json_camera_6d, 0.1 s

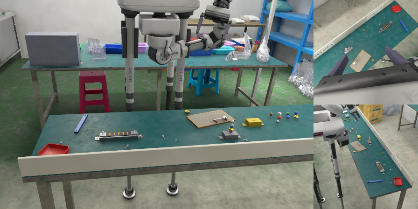R 242 -316 1137, -33 94 -7, -93 -31 21, 110. Base. Camera 1502, 4 -90 -44
{"arm": {"position": [0.242, -0.316, 1.137], "rotation": [-0.174, -0.137, -0.975, -0.928, -0.309, 0.209], "gripper": 0.110}, "base": [0.000, 0.000, 0.000]}

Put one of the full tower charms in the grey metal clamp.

{"arm": {"position": [0.263, -0.286, 1.117], "rotation": [-0.349, -0.178, -0.920, -0.873, -0.294, 0.389], "gripper": 0.110}, "base": [0.000, 0.000, 0.000]}
